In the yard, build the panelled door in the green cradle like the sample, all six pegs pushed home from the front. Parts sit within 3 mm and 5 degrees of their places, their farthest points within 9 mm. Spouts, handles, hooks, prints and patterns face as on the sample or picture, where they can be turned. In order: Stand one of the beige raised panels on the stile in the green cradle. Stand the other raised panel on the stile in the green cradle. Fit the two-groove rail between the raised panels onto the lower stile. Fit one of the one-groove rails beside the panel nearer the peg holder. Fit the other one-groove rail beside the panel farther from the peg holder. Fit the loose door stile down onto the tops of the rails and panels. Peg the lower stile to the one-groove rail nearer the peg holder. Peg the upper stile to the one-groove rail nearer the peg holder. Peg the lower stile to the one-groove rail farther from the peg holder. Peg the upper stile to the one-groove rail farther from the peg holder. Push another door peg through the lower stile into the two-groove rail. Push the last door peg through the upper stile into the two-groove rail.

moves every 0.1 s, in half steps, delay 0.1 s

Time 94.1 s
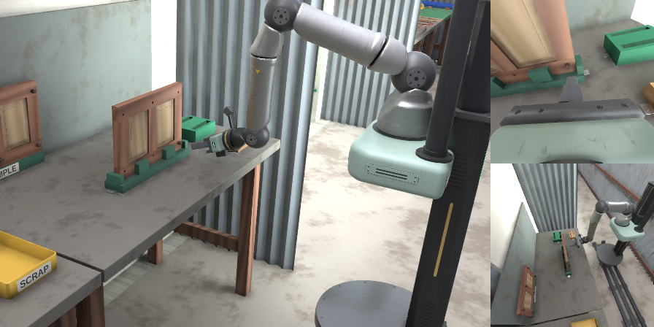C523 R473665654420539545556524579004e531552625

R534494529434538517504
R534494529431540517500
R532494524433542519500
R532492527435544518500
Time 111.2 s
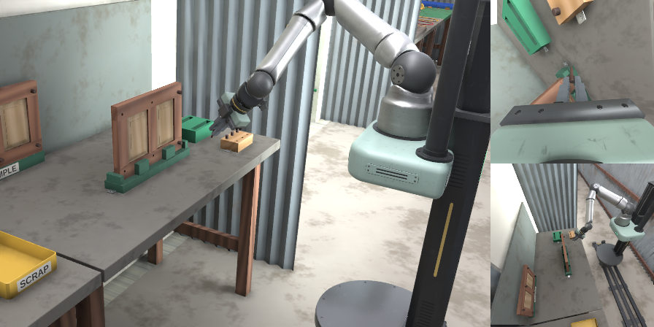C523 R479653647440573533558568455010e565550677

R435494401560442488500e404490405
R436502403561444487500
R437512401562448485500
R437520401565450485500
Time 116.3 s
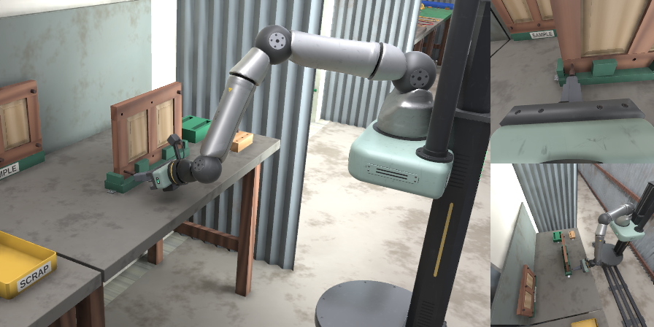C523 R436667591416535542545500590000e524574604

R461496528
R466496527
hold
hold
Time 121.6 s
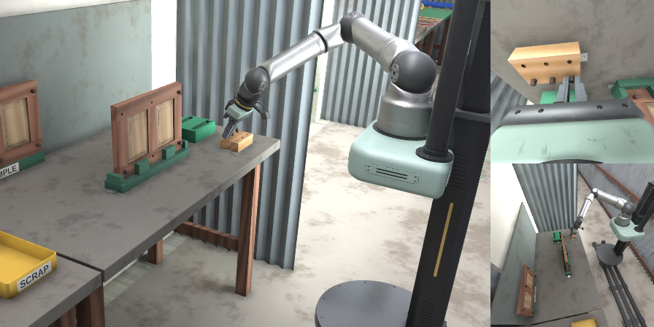C523 R495667683462591519455500411010e594573699

R498456499501498498500
R496442495503494500500
R485444473514478498500e491458488
R468460443531452496500e459464478
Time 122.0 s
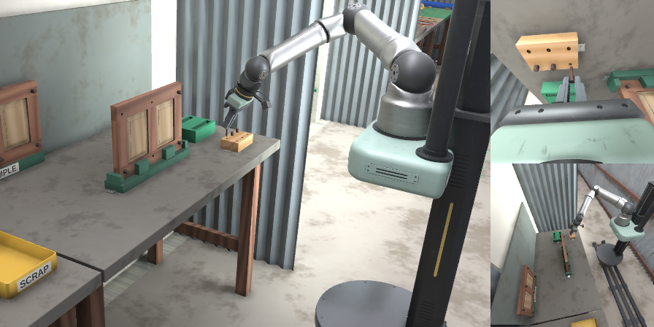C523 R494655681461590520462505408010e593564697

R453472423541436496500e434462467
R449472415545430497500e429460461
R450472414546430495500e429462455
R449474415546432495500e430464451
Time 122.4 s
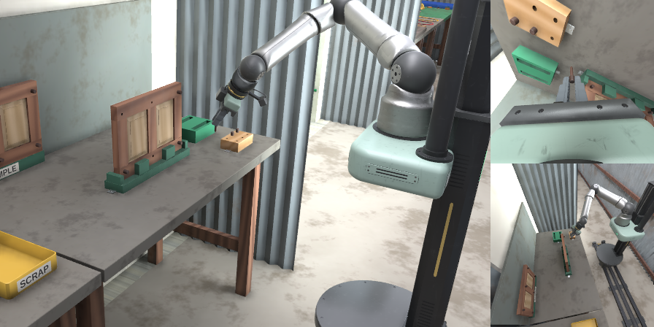C523 R483649663451583527513538408010e578556689

R449474415548434494500e428462442
R452472415552436492500e427462434
R452472415555438492500e429464428
R451472416557440491500e432466422
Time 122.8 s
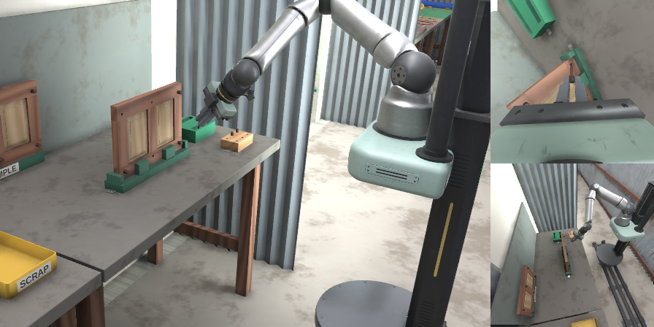C523 R472643644441574531554565447010e562548674

R451472416559442490500e435468414
R452472415560444488500e440472411
R452472415563446488500e444476406
R450472414564448486500e449480402
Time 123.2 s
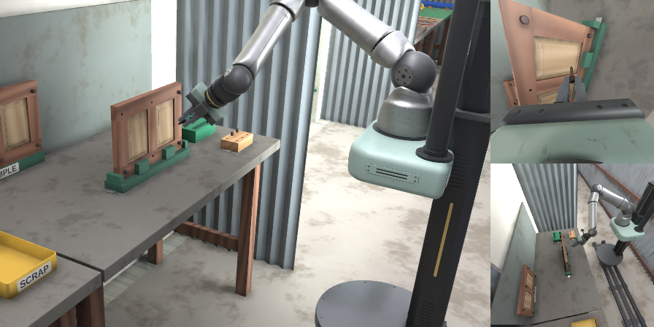C523 R461637625432564536571570508010e548541654

R452472415565450485500e455486402
R452472415568454484500e460492401
R454472416569456485500e464498399
R452470415571456484500e470500401
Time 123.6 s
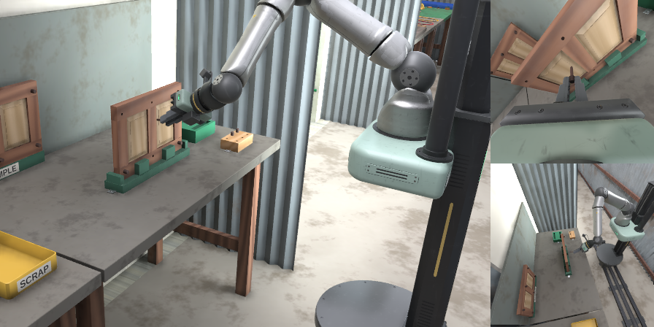C523 R448629603424551541562536570010e539539632

R452472422565460485500e476504413
R450476434555466487500e481510430
R455484457540476491500e487514455
R463492489521488496500
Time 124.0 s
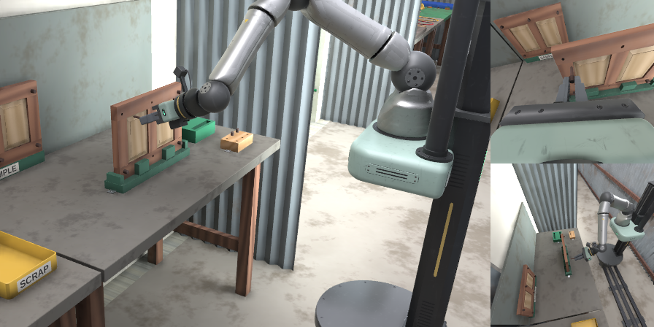C523 R439625591420543541547503588010e535541616

R475498506
R489500504500498500500
R497500500
hold
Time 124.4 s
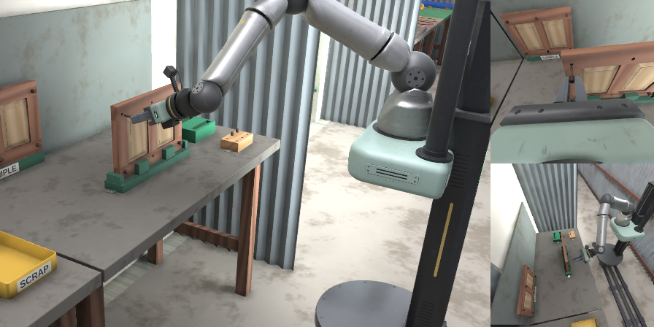C523 R436625592419542541545500589010e534543616

hold
hold
R494500505
R485500509
R483500509
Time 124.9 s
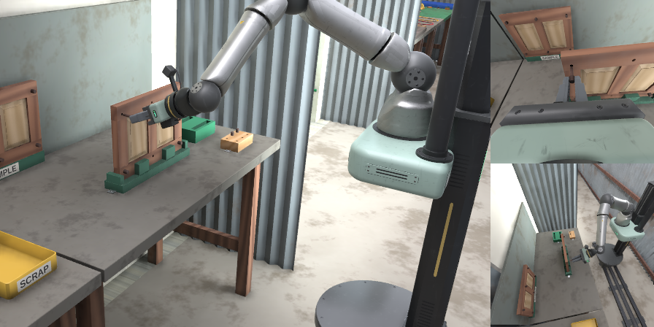C523 R434625593419542541545500589010e534543616

R484500508
R483502509
R483502509502500501500
R485500509
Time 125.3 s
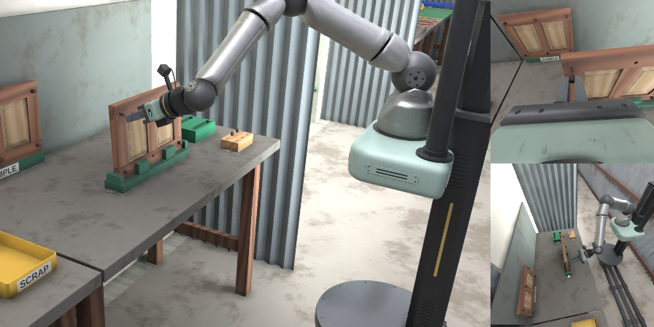C523 R431625594419542541545500589010e533544616

hold
R491500505
hold
R489500507
R483500509
R475500513
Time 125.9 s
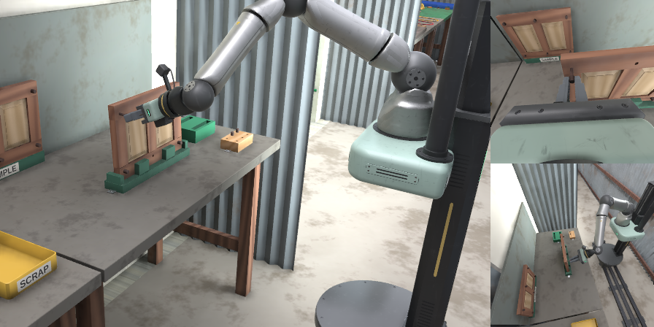C523 R431625595419542541545500589010e533545616

R471500515
R469500517
R468500518
R464500520
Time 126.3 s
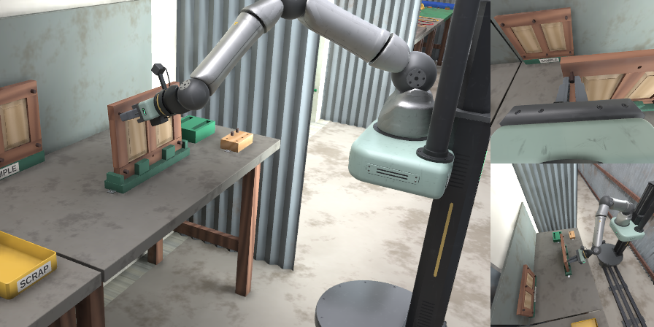C523 R428625596420543541545500589010e532546616

R465500519
Re494514508
hold
hold
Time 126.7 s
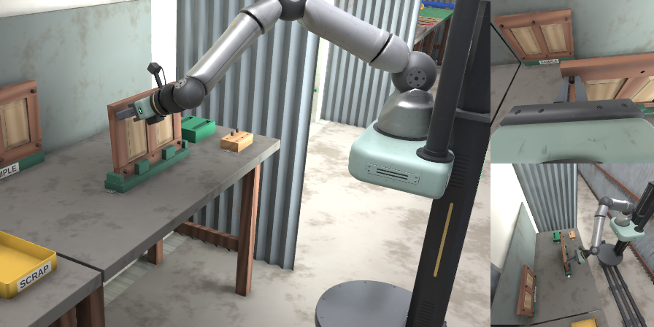C523 R425625597419543541545500589010e532547617

R494500505
R506500499
R515500494
R520500490
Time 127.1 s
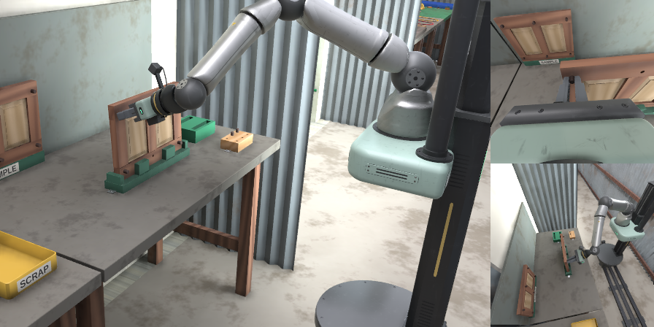C523 R427625597419541541545500589010e532546617

R515500494
R505500496498500499510
R501500498498500499509
R504498498
